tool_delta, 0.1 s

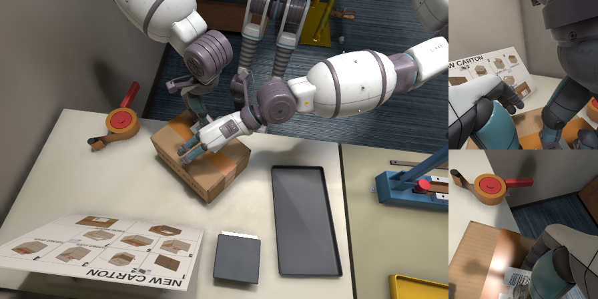R -52 630 408, 19 89 -41, -45 46 77, 8, tips 21 37 153, 24 77 152, 9 54 91. L -54 621 333, -46 88 16, 68 22 70, 97, tips 22 1 153, 29 -117 155, 6 -116 155. Base. Camera 784, 3 89 45, 100 -3 0

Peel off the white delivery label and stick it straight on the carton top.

R500501500499500500507t500500500i496513502m500500501 L499501506502500501500t496500501i500500500 B500500500
